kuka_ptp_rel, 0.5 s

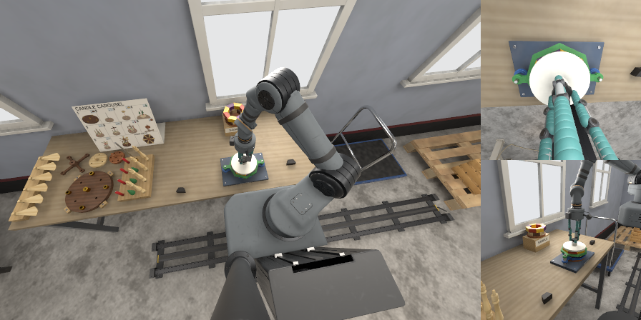R joints 62 -98 52 110 -4 21 -13, 415 72 145, 0 0 -100, 68 -73 0, 39. Torso joints 905. Base. Camera 1 158 939, 46 -7 -89, -16 -99 0

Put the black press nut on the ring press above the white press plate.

PTP_REL {A1 4.53, A2 -4.34, A3 0.33, A4 -3.17, A5 -1.39, A6 3.21, A7 60.33}
GRIP(33.6)
SET_torso({t1 -4.0})
